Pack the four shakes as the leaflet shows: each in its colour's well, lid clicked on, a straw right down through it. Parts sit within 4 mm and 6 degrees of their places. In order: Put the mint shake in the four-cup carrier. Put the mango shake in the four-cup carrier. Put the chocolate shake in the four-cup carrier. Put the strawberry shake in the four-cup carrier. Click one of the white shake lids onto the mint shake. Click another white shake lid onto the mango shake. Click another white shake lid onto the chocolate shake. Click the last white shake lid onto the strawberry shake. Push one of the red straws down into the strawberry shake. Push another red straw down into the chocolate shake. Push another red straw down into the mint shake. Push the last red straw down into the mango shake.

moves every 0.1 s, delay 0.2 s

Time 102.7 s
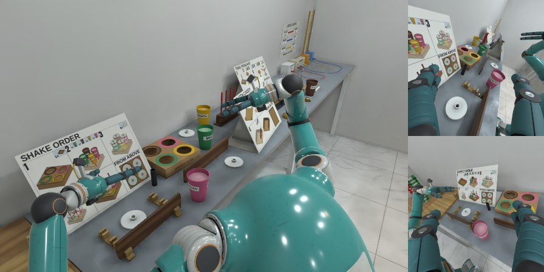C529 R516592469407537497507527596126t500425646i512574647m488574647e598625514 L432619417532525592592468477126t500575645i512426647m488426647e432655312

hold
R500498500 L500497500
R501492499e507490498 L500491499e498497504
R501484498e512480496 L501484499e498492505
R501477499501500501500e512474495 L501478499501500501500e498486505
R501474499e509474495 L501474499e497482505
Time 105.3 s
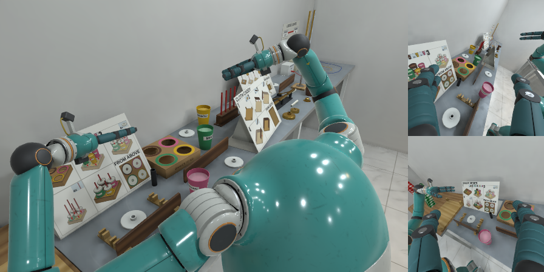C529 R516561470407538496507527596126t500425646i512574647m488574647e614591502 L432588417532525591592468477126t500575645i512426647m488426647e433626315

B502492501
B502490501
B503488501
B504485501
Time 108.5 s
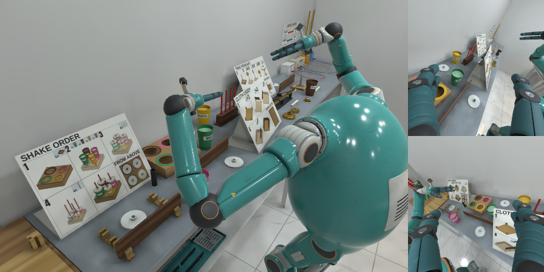C529 R578561547408538492502527596126t500425646i512574647m488574647e674591585 L496588491527525593593468481126t500575645i512426647m488426647e503626388

B510461503
B510461503
B510463503
B510464503
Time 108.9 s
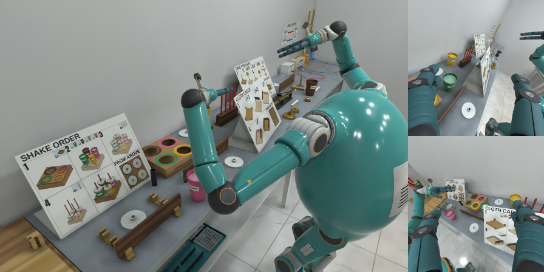C529 R588561561408538491501527596126t500425646i512574647m488574647e684591599 L507588503526525593593468482126t500575645i512426647m488426647e514626401

B509464503
B509465503
B508466503
B508468502
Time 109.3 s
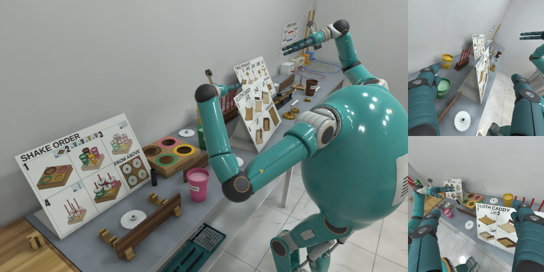C529 R597561573408538490500527596126t500425646i512574647m488574647e692591612 L516588515525525594593468483126t500575645i512426647m488426647e525626412

B508470502
B508471502
B507472502
B506474502
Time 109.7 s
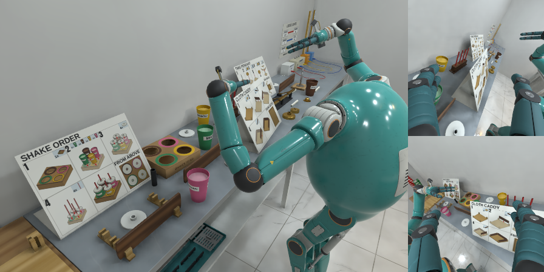C529 R605560584408537489500527596126t500425646i512574647m488574647e700591624 L524588525525525594593468484126t500575645i512426647m488426647e534626423

B506476502
B506478502
B505479502
B505481502
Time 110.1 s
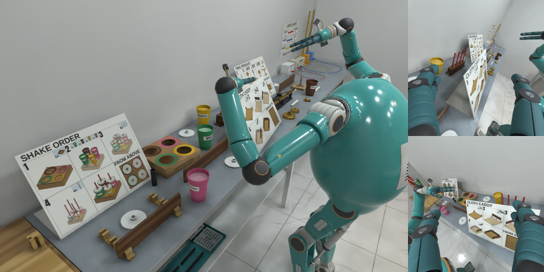C529 R611560592408537489499527596126t500425646i512574647m488574647e706591633 L531588533524525594594468484126t500575645i512426647m488426647e541626431

B504483501
B504485501
B503487501
B503489501
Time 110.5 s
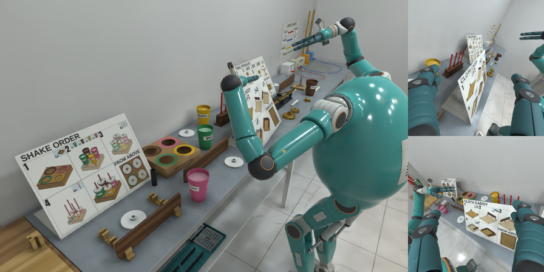C529 R615560598408537488499527596126t500425646i512574647m488574647e710591639 L536588539524525594594468485126t500575645i512426647m488426647e546626436

B502491501
B502493500
B501496500
hold
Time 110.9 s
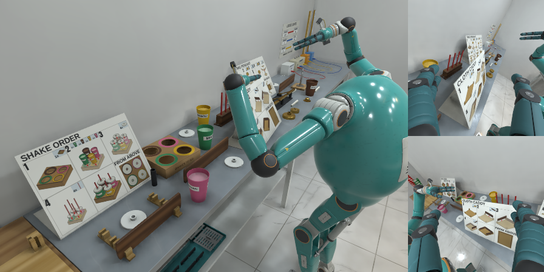C529 R618560602408537488498527596126t500425646i512574647m488574647e712591643 L538588542524525594594468485126t500575645i512426647m488426647e548626440

hold
hold
hold
hold
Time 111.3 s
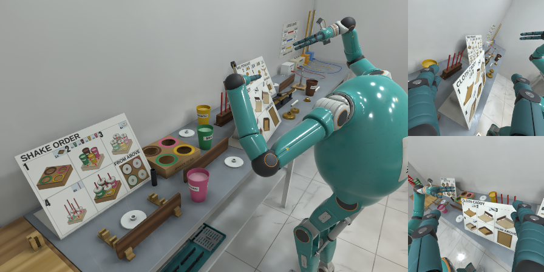C529 R618560602408537488498527596126t500425646i512574647m488574647e712591643 L538588542524525594594468485126t500575645i512426647m488426647e548626440

R503503505500502499500t500504500i500496500m500496500 L498503499499498500500t500496500i500504500m500504500
R507507511500504499500t500512500i500488500m500488500 L494508497497495500500t500488500i500512500m500512500
R513514522500507498500 L489515495494491500500t500488500i500512500m500512500
R519519531500510497500t500510499i500491499m500491499 L485520493492488501500t500490500i500509500m500509500
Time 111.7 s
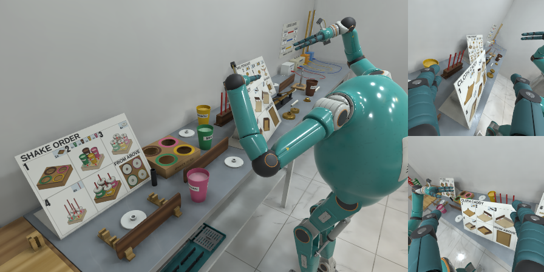C529 R619562604408538491501527596120t500430646i512568647m488568647e715592643 L537589542520527594594468489121t500570646i512432647m488432647e549626438

R522523537500512496500t500506502i500496501m500496501 L483523492490486501500t500494502i500505501m500505501
R523525539500514496500t500497500i500498500m500498500 L481526492489484501500t500504500i500502500m500502500
R523525540500514496500t500499500 L480527492489484501500t500501499
R523524540500514495500t500501498e526515489 L480527493490484501500t500499498
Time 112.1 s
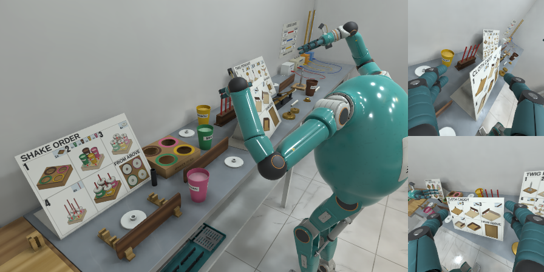C529 R628571620410543506519526595104t500439647i512560647m488560647e730598639 L529599538501540592594469513104t500561647i512441647m488441647e553624432

R523525540499514495500t500509501i500494501m500494501e523516489 L481527496490484500500t500492501i500505501m500505501
R522525540499514496500t500523501i500482501m500482501e522515488 L481528499489484500500t500479501i500517501m500517501
R523525540500514495500t500499500i500501500m500501500e519515489 L481528501489484501500t500494501i500503500m500503500
R523525540500514495500 L481528503490484501500t500506499i500494499m500494499
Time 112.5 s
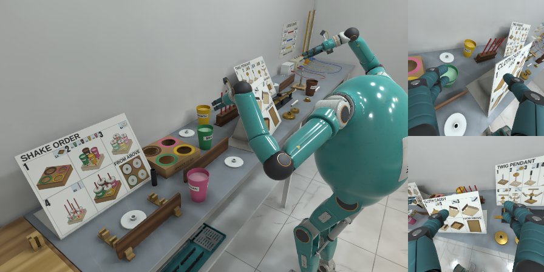C529 R638582638416548524539526588088t500447647i512553648m488553648e741605634 L520612536480553582588473539090t500554647i512447648m488447648e555619428

R522525540500514495500 L482528507490484501500
R522525540500514496500i500504499m500504499 L483528511489484501500
R522525540500514496500 L484528514489484500500
R522524539500513496500 L486526515490485500500
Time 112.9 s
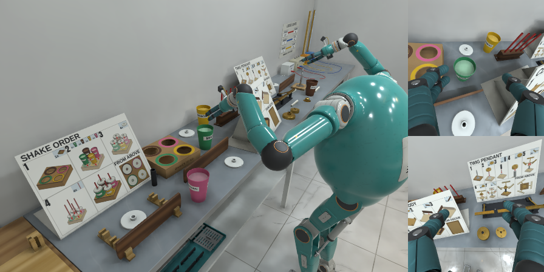C529 R648593655425553540558523578101t500440646i512558647m488558647e747611630 L512624539462564566576482562100t500559646i512442647m488442647e551608430

R517518530500510497500 L490519513493489501500
R512513520500508497500 L493513509495492501500
R509510515500506498500 L495510507496493500500e491476518
R508509514500505498500 L494509506496494500500
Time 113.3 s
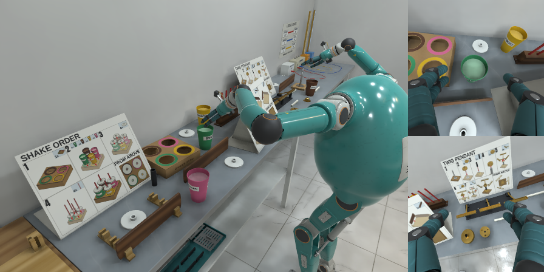C529 R655601669435557550570520568101t500440646i512559647m488559647e750614627 L506633544451571551564490576101t500560646i512441647m488441647e545590440

R508510515500505498500 L495510507496494500500
R512513523500508498500 L495511510496494500500
R518520533500512497500 L495512512495493500500
R522524539500513496500 L496510511495494500500
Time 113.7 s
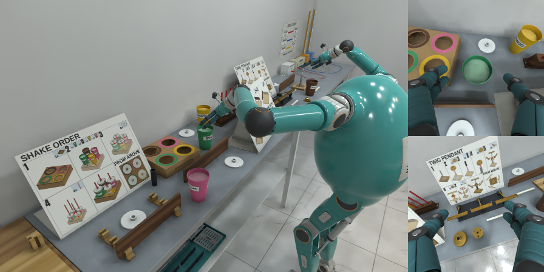C529 R659606677442559556577518561101t500440646i512559647m488559647e751615626 L504637546446573542557495582101t500560646i512441647m488441647e539596448

R523525541500514496500e499506499 L498507508497495500500
R523525540500514496500 L499504504498497500500
R522525540500514495500 L499503502
R522525540500514495500 L499502502
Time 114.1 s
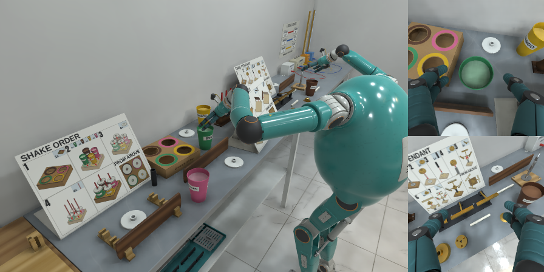C529 R669617695457562566589513545102t500440646i512559647m488559647e751617625 L502641550444575534550499586102t500560646i512441647m488441647e536604456

R522524540501514496500 L500501502500499500500
R522525540500514496500 L500501501
R522524541500514496500e484508509
R521524540500513496500e481509509
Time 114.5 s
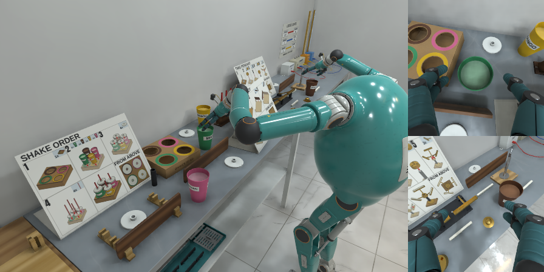C529 R679628713476565572596507525102t500440646i512559647m488559647e748618628 L502641550443576533550500587102t500560646i512441647m488441647e535606457

R520524537500513496500e480508509
R517517531501511497500
R512515522500508498500 L500501500499500500500
R508508515501505498500
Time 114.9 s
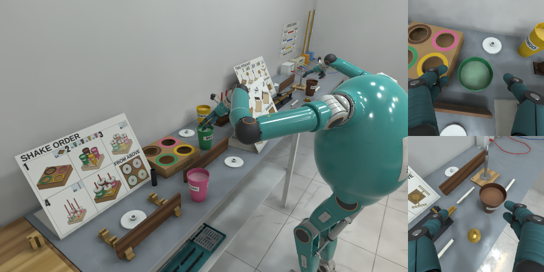C529 R688638729493566575600502507102t500440646i512559647m488559647e740621631 L502641550443576533550500587102t500560646i512441647m488441647e535606457

R505505509501503499500
R503504506500502500500
R501502504500501500500
R501501502500501499500
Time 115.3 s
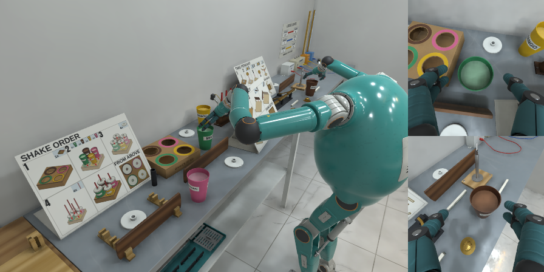C529 R691641733498566575600501502102t500440646i512559647m488559647e737621633 L502641550443576532549500587102t500560646i512441647m488441647e535606457

R501501501
hold
hold
hold
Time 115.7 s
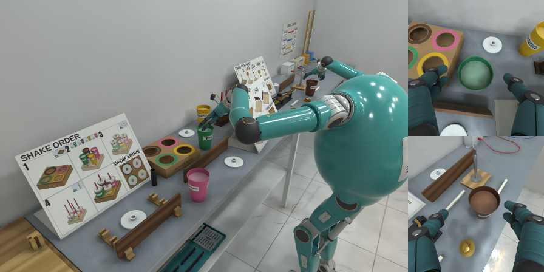C529 R691641734500566575600500501102t500440646i512559647m488559647e736622633 L502641550443576532549500587102t500560646i512441647m488441647e535606457

R503499503500502500500 L502505499
R506498505500504500500 L504510498501500500500
R507498507500505501500 L501516500
R508497507500506501500 L495519502
R507498506500505500500 L492522505
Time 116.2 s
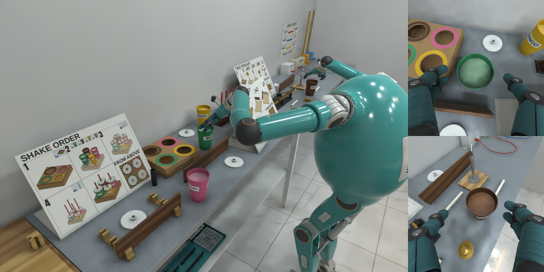C529 R693640736503566575600500496102t500440646i512559647m488559647e735621634 L503645550443575533549499587102t500560646i512441647m488441647e536607457

R504498504500503500500 L491521506t500495500i500503500m500503500
R503500502500502500500 L492517505t500487500i500511500m500511500e499508504
L494512503i500511500m500511500
R501500501 L497507502i500511500m500511500
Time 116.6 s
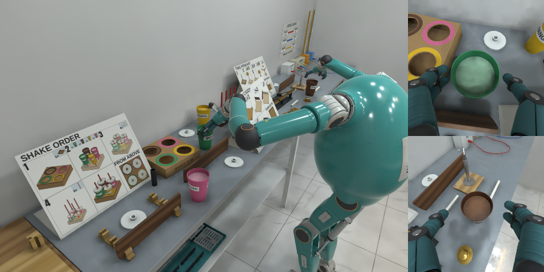C529 R695640738507566575600501491102t500440646i512559647m488559647e733620635 L499654552443575533550500587092t500554646i512445647m488445647e535613458

R500498501 Li500511500m500511500
Lt500497500i500511500m500511500
Lt500495500i500499500m500505500
Lt500501500i500501500m500501500
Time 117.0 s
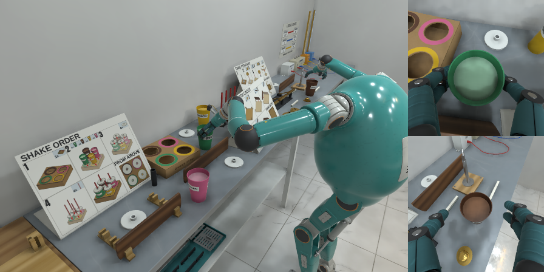C529 R696640738507566575600501490102t500440646i512559647m488559647e733620635 L498655553443575533549500587074t500548646i512456647m488457647e535614459

Lt500492499i500508499m500507499
R500501500 Lt500485498i500516498m500514498
R500504502 Lt500483498i500516498m500515498
R500507504 Lt500480498i500519498m500519498
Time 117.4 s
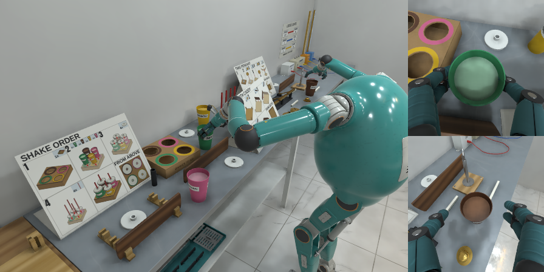C529 R696640738507566575600500490102t500440646i512559647m488559647e733620635 L498655553443575533550500587072t500546645i512457647m488458647e535614459

R501512507500500499500 Lt500480498i500519498
R501517509
R501519510
R501518510
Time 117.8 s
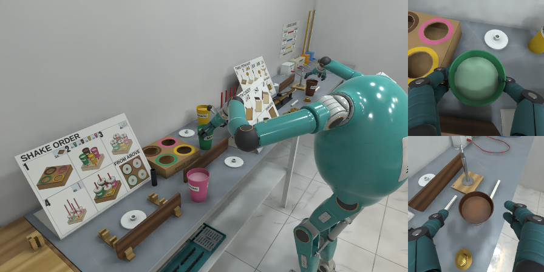C529 R696645741507566575600500490102t500440646i512559647m488559647e731622636 L498655553443575533550500587070t500546645i512458647m488459647e535614459

R501518510e494500502
R502517509t500505500i500497500m500497500e494499502
R502514508t500513500i500489500m500489500
R501510505i500489500m500489500
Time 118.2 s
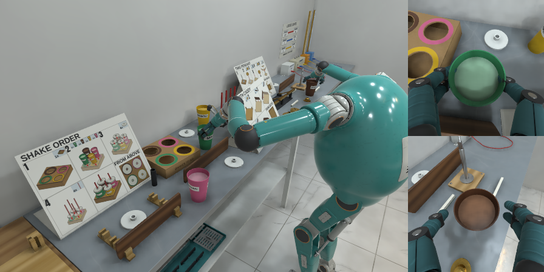C529 R696653745508566575600500490100t500441646i512558647m488558647e728623636 L498655553443575533550500587070t500546645i512458647m488459647e535614459

R500506502i500489500m500489500
Rt500504500i500489500m500489500
R500500500t500503500i500489500m500489500
Rt500502500i500501500m500495500
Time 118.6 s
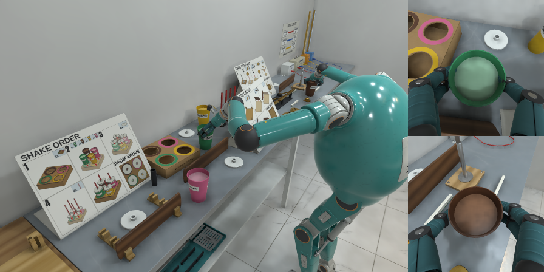C529 R696655747508566575600500490075t500452646i512546647m488545647e726623637 L498655553443575533550500587070t500546645i512458647m488459647e535614459

Ri500497500
Rt500512499i500491499m500492499
R500499500t500518498i500484498m500486498 L500499499
R500495500 L500495499
R500489500t500521498i500481498m500482498 L500489500
R499478499 L500480500
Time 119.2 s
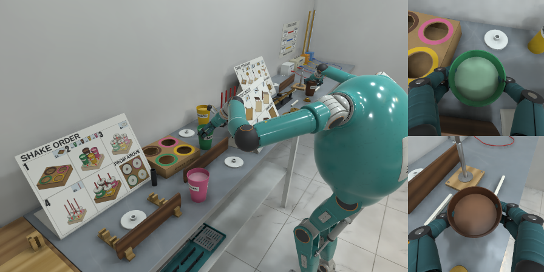C529 R696655747508566575600500490072t500453646i512543647m488541647e726623637 L498655552443576533549500587070t500546645i512458647m488459647e535613459

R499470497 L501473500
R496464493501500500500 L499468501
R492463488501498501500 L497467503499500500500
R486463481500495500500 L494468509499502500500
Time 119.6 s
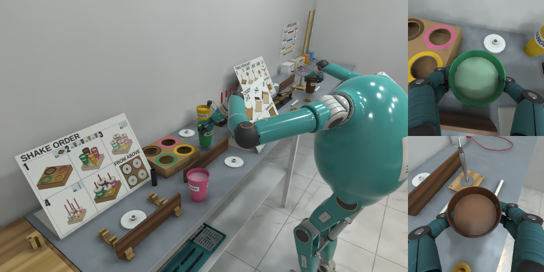C529 R696646746508566575600500490071t500453646i512542647m488541647e728619637 L498646553443575533550500587070t500546645i512458647m488459647e535609459

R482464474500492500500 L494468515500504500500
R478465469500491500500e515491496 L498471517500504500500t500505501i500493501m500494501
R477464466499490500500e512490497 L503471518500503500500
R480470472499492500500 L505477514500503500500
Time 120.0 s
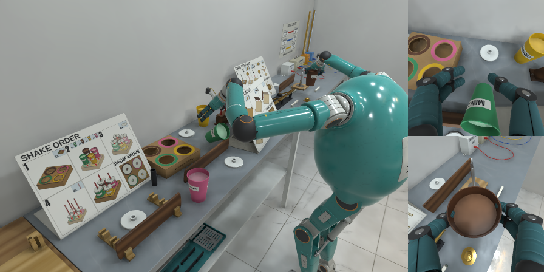C529 R689630737501565576600500499071t500453646i512542647m488541647e734613636 L496632557444576534553500585036t500527644i512474645m488475645e532606466

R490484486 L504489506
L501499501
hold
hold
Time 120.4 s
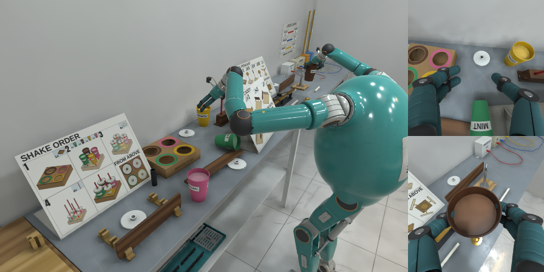C529 R683621727495565575600500507071t500453646i512542647m488541647e736611636 L498625562445576536555500583057t500538646i512464646m488463647e531605470

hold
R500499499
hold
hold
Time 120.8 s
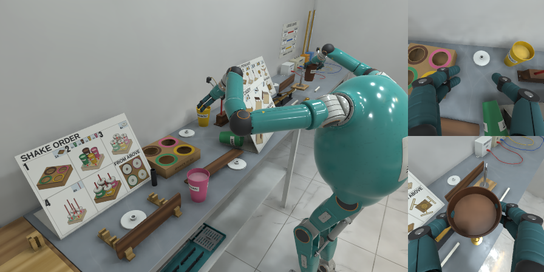C529 R683621728494565575600500507071t500453646i512542647m488541647e736611636 L498625562445576536555500583057t500538646i512464646m488463647e531605470

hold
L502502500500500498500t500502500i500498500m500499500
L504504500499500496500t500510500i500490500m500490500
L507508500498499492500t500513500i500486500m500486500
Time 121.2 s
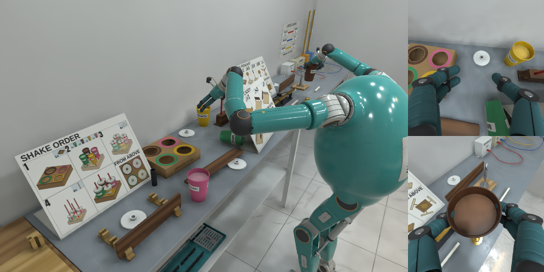C529 R683621728494566575600500507071t500453646i512542647m488541647e736611636 L498625562446576536555500583057t500538646i512463646m488463647e531605470

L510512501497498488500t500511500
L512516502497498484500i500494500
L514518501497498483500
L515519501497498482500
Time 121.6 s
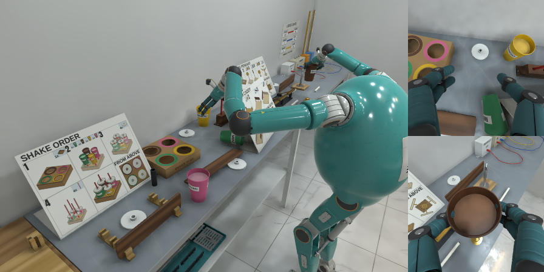C529 R683621728494566575600500507071t500453646i512542647m488541647e736611636 L502629562456584533553495584082t500550646i512451647m488451647e531607474

L515519501496498481500
L514519501496498481500
L515519501497498482500
L515519501497498482500
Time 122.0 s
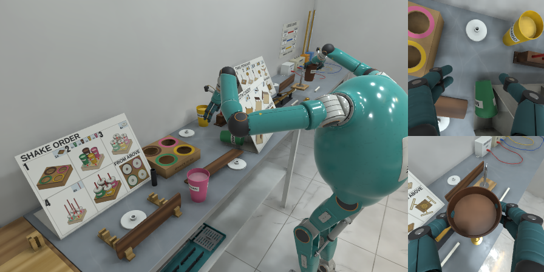C529 R683621728494566575600500507071t500453646i512542647m488541647e736611636 L508638563480594528548485586085t500551646i512450647m488449647e531611478

L514519501496498482500
L513518501496498483500
L513517501497498484500
L510514501498499487500
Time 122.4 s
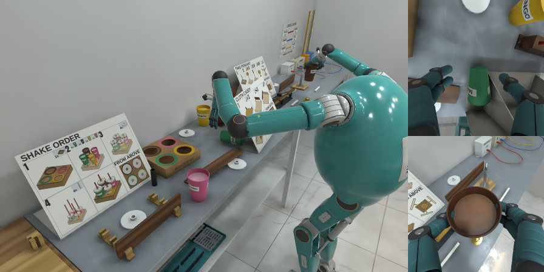C529 R683621728494566575600500507071t500453646i512542647m488541647e736611636 L515646563505597523540477589085t500551646i512450647m488449647e531616483

L507510501498499491500
L505506500499499495500
L503504500499500497500
L502502500500500498500
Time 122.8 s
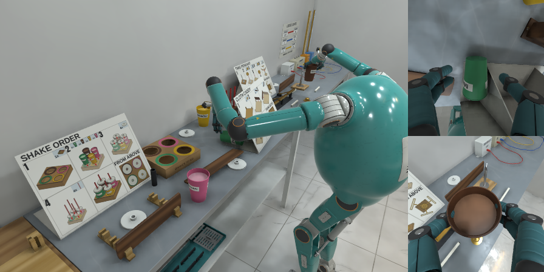C529 R683621728494566575600500507071t500453646i512542647m488541647e736611636 L520652564522596520534473590085t500552646i512450647m488449647e532619485

L501501500500500498500
hold
hold
L500500500
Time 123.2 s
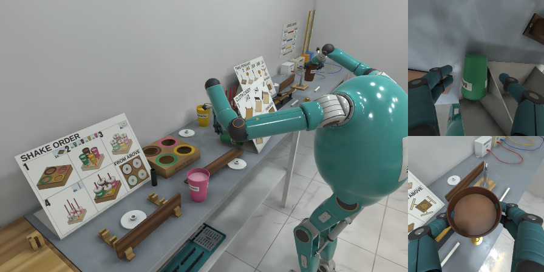C529 R683621728494565575600500507071t500453646i512542647m488541647e736611636 L521652564525595520533473590085t500552646i512450647m488449647e532619486

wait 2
L502505501
L504510501
L506517502
L508520503
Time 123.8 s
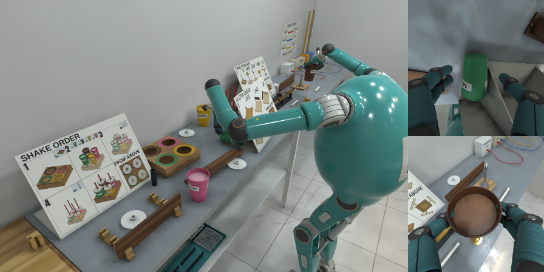C529 R683621728494566575600500507071t500453646i512542647m488541647e736611636 L521655564525595520533473590085t500552646i512450647m488449647e532621486

L508521503
L506519503
L505517503
L505514503
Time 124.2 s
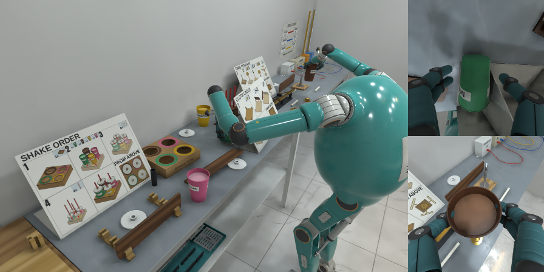C529 R683621728494566575600500507071t500453646i512542647m488541647e736611636 L524663566525595520533473590085t500552646i512450647m488449647e533625485

L504512502
L503510502
hold
L500501500
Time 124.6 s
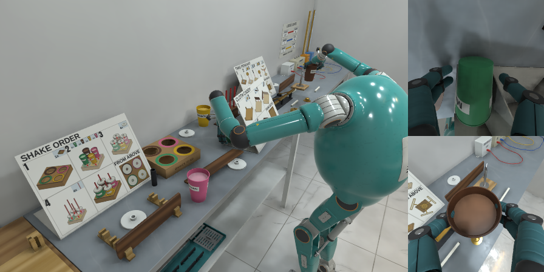C529 R683621728494566575600500507071t500453646i512542647m488541647e736611636 L526669567525595520533473590085t500552646i512450647m488449647e534628486

Lt500494500i500504500m500504500
Lt500487500i500512500m500511500
Li500512500m500511500
Li500512500m500512500
Lt500497500i500505500m500510500
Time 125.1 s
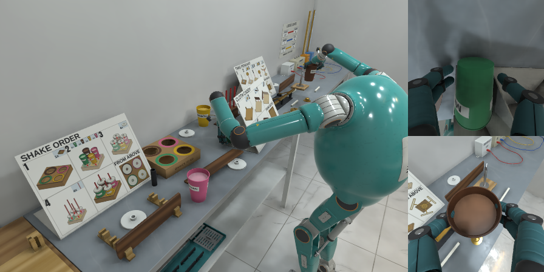C529 R683621728494565575600500507071t500453646i512542647m488541647e736611636 L526669567525595520533473590070t500543646i512457647m488456647e534628486

L500500500t500501500i500505500m500499500
Lt500495499i500503499m500502499
Lt500486498i500508499m500509499
Lt500478495i500514497m500517497
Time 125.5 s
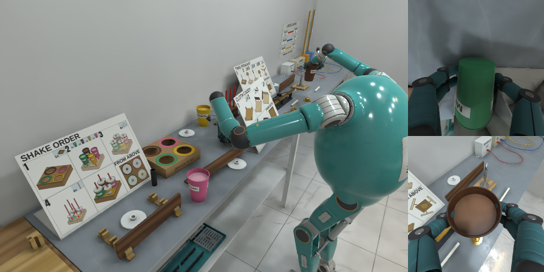C529 R683621728494565575600500507071t500453646i512542647m488541647e736611636 L526669567525595520533473590062t500541646i512464647m488460647e534628486

Lt500478495i500516497m500518497
Lt500477494i500519496m500520496
hold
Lm500520497
Li500518497
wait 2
L497498500
L493495500
L488491500
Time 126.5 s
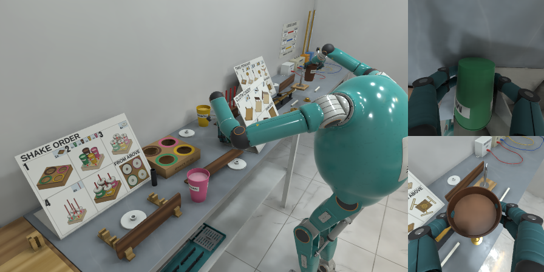C529 R683621728494566575600500507071t500453646i512542647m488541647e736611636 L526669567525595520533473590057t500537645i512464646m488461647e534628486

L484489500
L483489500
L484491499499501500500
L485493498498505502500
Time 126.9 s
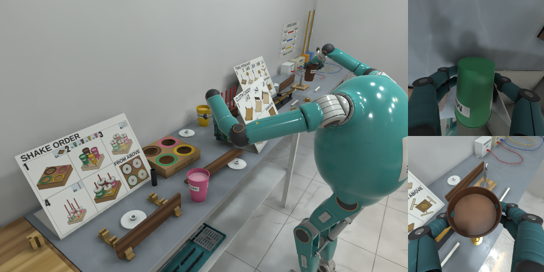C529 R683621728494565575600500507071t500453646i512542647m488541647e736611636 L519665567525595520533473590057t500537645i512464646m488461647e534625488

L485495499497509503500
L483497498495512505500
L480499497494514506500
L478499497494515506500
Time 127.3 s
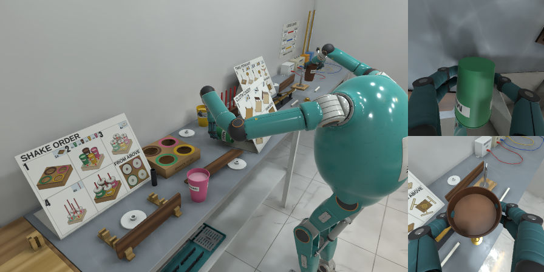C529 R683621728494565575600500507071t500453646i512542647m488541647e736611636 L512663566522597512545479587057t500537645i512464646m488461647e533621493

L478498497493515506500
L481498497494513505500
L484498497495511505500
L488501498496508504500
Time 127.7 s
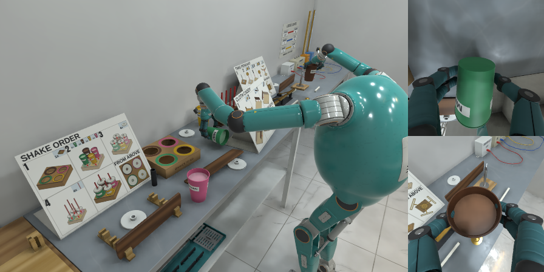C529 R683621728495565575600500507071t500453646i512542647m488541647e736611636 L503663564516599499564491577057t500537645i512464646m488461647e532616502

L492502498497506503500
L496504497
L498505497500501500500
L499504497
